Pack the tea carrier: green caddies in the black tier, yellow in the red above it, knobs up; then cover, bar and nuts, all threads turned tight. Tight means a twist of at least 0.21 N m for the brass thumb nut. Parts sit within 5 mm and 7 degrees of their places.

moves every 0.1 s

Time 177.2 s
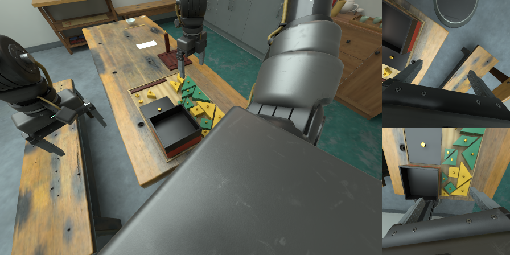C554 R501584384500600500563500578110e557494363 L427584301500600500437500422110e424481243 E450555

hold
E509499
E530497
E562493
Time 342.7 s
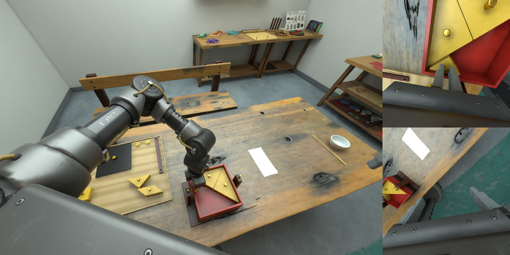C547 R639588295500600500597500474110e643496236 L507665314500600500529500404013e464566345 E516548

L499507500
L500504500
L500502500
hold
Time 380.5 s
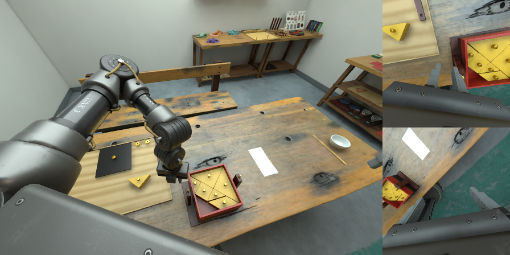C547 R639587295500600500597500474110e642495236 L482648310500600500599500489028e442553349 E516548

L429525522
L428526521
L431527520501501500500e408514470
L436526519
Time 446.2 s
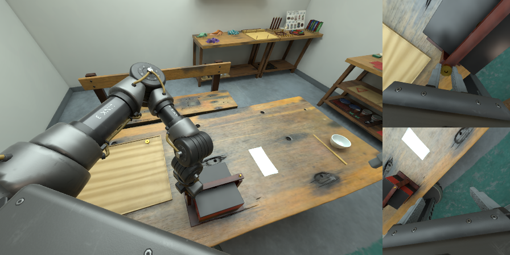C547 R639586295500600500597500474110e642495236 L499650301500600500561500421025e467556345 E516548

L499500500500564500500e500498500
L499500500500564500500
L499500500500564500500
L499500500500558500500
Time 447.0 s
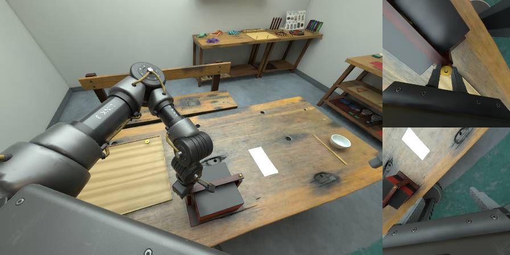C547 R639586295500600500597500474110e642495236 L499650301500600500434500425025e467555345 E516548

L499500500500522500500
L499500500500520500500
L499500500500518500500
L499500500500516500500
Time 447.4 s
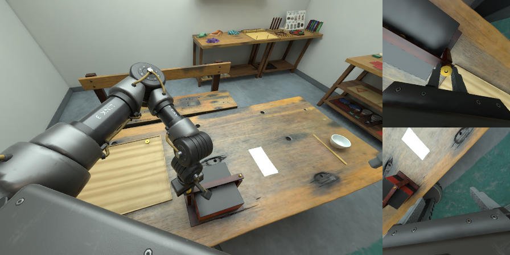C547 R639586295500600500597500474110e642495236 L499650301500600500418500443025e467556345 E516548

L499500500500515500500
L499500500500513500500
L499500500500511500500e502497499
L499500500500508500500
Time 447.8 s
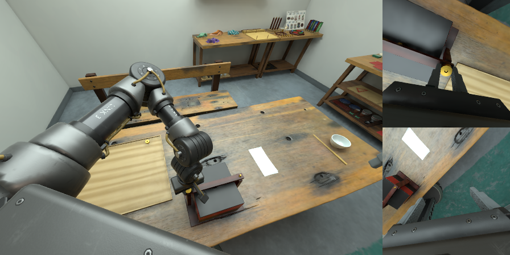C547 R639586295500600500597500474110e642494236 L499650301500600500409500459025e467555345 E516548

L499500500500505500500
hold
hold
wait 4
L500500500500501501515
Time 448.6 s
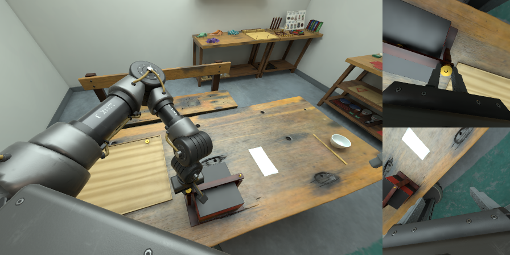C547 R639586295500600500597500474110e642494236 L499650301500600500408500461025e467555345 E516548

hold
hold
hold
L500497500
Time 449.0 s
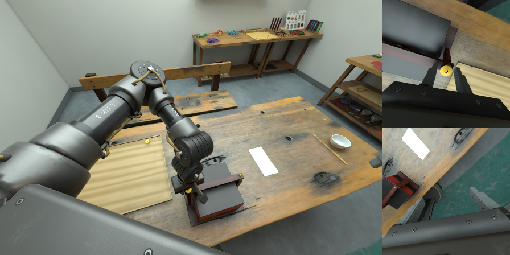C547 R639586295500600500597500474110e642494236 L499650301499600500408500462040e468555345 E516548

L500493500
L499488500
L498485501500499500500
L494486507500494500497
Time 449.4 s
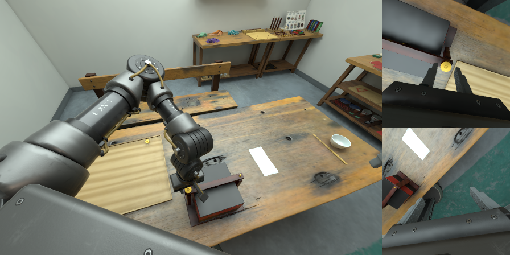C547 R639586295500600500597500474110e642494236 L498646301500600500408500461040e467550345 E516548

L489491514500488500500
L481500524500480500500
L473510534500472500500
L466518544500464499500
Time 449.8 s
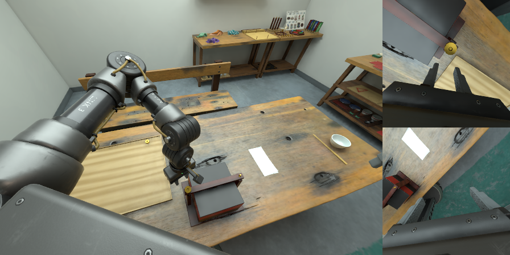C547 R639586295500600500597500474110e642494236 L489646312499600500425500434037e453549348 E516548

L460521552500458499500e426510504
L456521556500454500500
L454520559500452500500
L454520559500451500500
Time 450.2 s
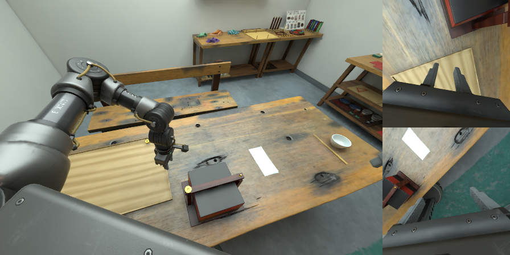C547 R639585295500600500597500474110e642494236 L472654335500600499481499402037e424553347 E516548

L454520559501451500500
L455520558501451500500
L454520559501451500500e470509489
L455521559500452500500
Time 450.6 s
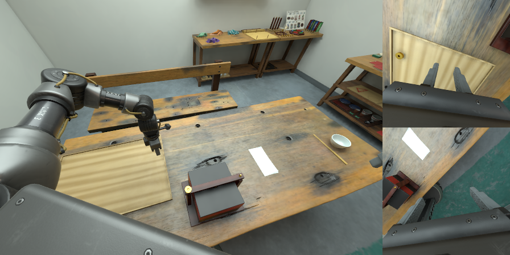C547 R639586295500600500597500474110e642495236 L453663358500600499547499412037e407558342 E516548

L455520560501451500500
L457521558501452500500
L459520554501455501500
L465521548501461501500
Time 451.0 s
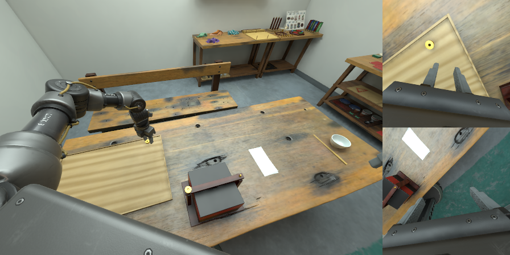C547 R639586295500600500597500474110e642494236 L434672380500600499591500459037e405565340 E516548

L473520538501469500500
L482520528501477500500
L489520518501486500500
L496516510501492500500
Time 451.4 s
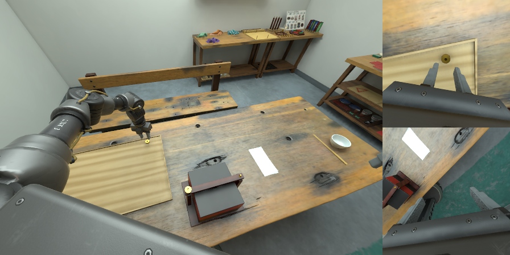C547 R639586295500600500597500474110e642494236 L426680390500600500599500488037e412574341 E516548

L499509504
hold
hold
hold
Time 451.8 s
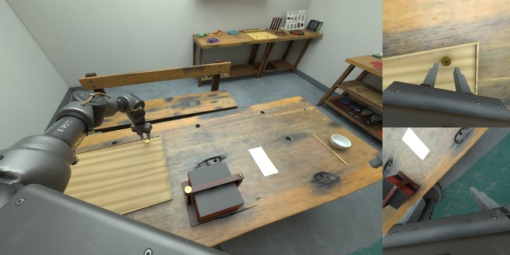C547 R639586295500600500597500474110e642494236 L426681391500600500599500489037e414576341 E516548

hold
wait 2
L500505500
L500510501
L500518501
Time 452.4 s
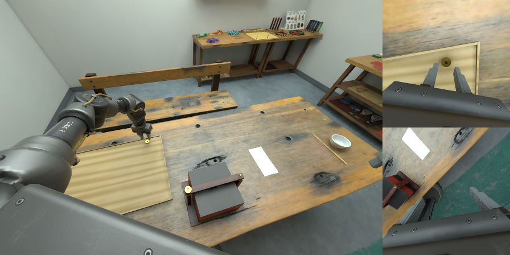C547 R639586295500600500597500474110e642494236 L426683391500600500599500490037e416578341 E516548

L500522501
L500522500
L500515501
L500509501
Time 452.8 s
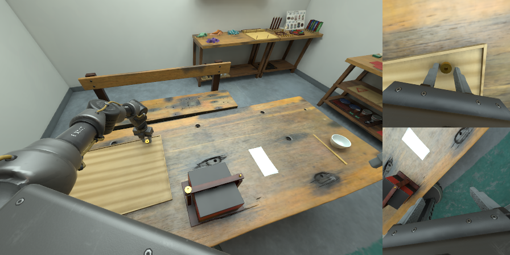C547 R639586295500600500597500474110e642494236 L426691391500600500599500489037e422585340 E516548

L499506500
hold
hold
hold
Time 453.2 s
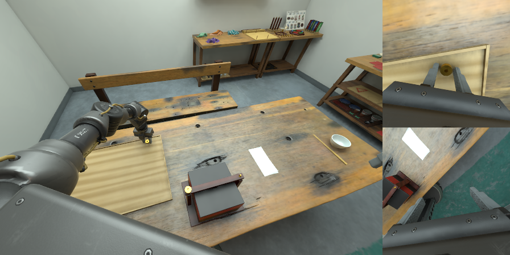C547 R639586295500600500597500474110e642494236 L426693392500600500599500489037e424587340 E516548

L500500500499500500463
hold
hold
hold
hold
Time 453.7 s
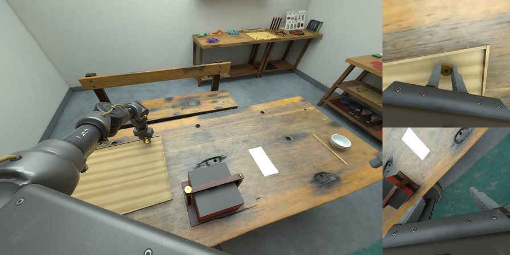C547 R639586295500600500597500474110e642494236 L426693392500600499599500489025e425587340 E516548

hold
L500497500
L501493500
L502487499
L505484497500498500500
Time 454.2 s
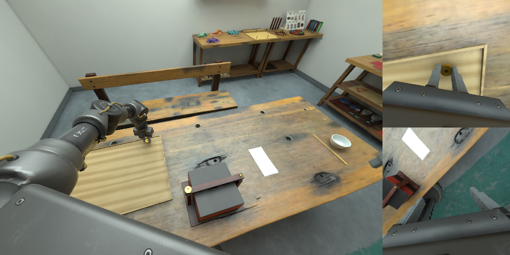C547 R639586295500600500597500474110e642494236 L426690391500600499599500489025e423585341 E516548

L512481492500494500500
L520480488500490500500
L530479482500486500500
L540480477500482500500
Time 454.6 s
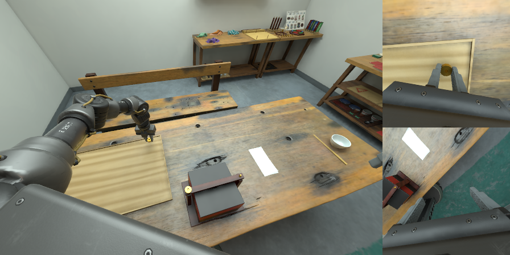C547 R639586295500600500597500474110e642494236 L434682387500600500600500502025e414578341 E516548

L550480472500477500500
L556480468499474500500e505495502
L560480465499472499500e514497505
L561480465499472500500
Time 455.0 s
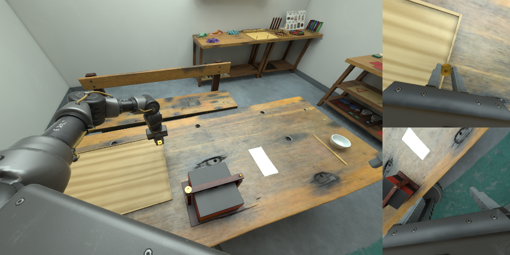C547 R639586295500600500597500474110e642494236 L453675377500600500595500532025e415576341 E516548

L563480465499471500500
L563480465499471500500e536494509
L562480464500471500500e543485511
L561480465500471500500e549477511
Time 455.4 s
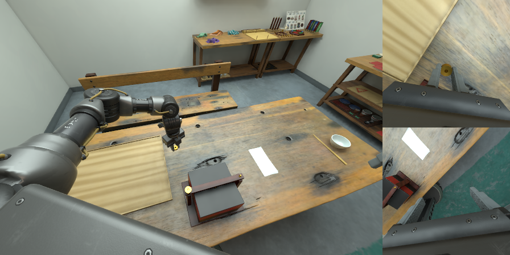C547 R639586295500600500597500474110e642495236 L482666361500600500571500570025e429574345 E516548

L561480464499471500500e554476508
L561479465499471500500e559475504
L562479464499471500500e560479499
L560480465500471500500e560482494
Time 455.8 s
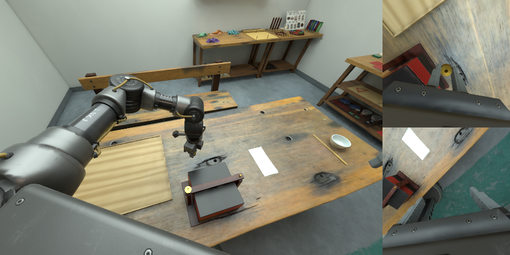C547 R639586295500600500597500474110e642494236 L507658348500600500538500592025e451564347 E516548

L561480465500471500500e562480489
L562479465500471500500e563480484
L562479464500471500500e564480479
L560480465500471499500e560477475
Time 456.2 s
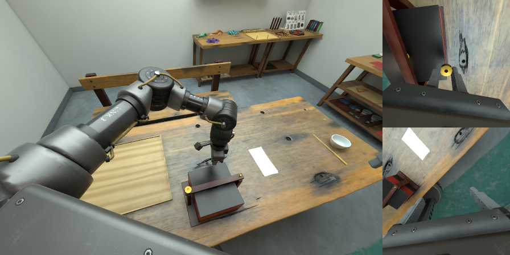C547 R639586295500600500597500474110e642494236 L532649334500600500499500600025e477556342 E516548

L556480468500473499500e554480473
L550482472500476499500
L541492476500480500500
L532497482500485500500
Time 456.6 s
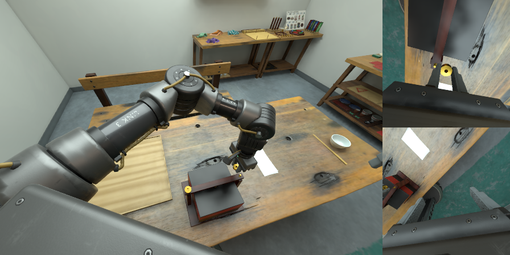C547 R639586295500600500597500474110e642495236 L553643322500600500465500594025e497552331 E516548

L521503488500490500500
L512504492500494499500
L505503497500497499500
hold
